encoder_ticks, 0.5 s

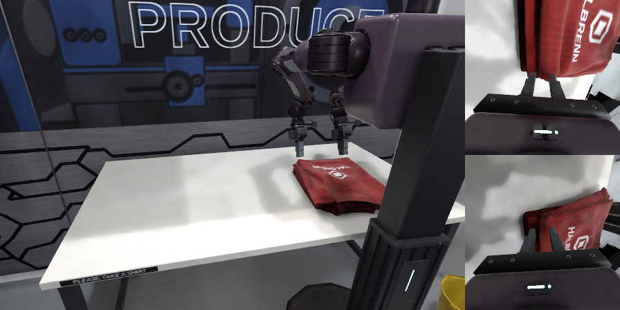R joints 85 7 -131 59 -68 39 52, 447 -116 907, -48 1 -88, -88 0 48, 29. L joints 85 5 -130 58 -69 38 52, 448 104 907, -47 0 -88, -88 0 47, 28. Torso joints 869. Base. Camera -615 569 1400, 91 -12 -41, -13 -99 1
3016,2123,557,2721,1273,2496,2639,29,3011,2108,568,2712,1265,2485,2644,28,869,0,0,2048

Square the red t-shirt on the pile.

3064,2189,602,2830,1300,2385,2693,29,3058,2174,614,2820,1292,2377,2696,28,869,0,0,2048
